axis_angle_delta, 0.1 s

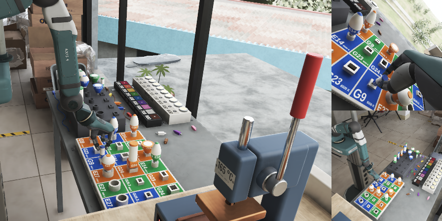R 61 495 102, 0 -1 -100, 3 100 -1, 5, tips 16 32 124, 16 60 125, 7 45 63. Base. Camera 1125 206 787, -81 41 -42, 41 91 10

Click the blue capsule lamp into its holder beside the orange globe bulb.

position: 0.0 0.0 -0.5; rotation: 0.11 -0.78 -0.62 0.1; gripper: 0.0; thumb: 0.1 1.1 -0.3; index: 0.2 -1.2 -0.4; middle: 0.0 0.0 0.0
base: 0.0 0.0 0.0
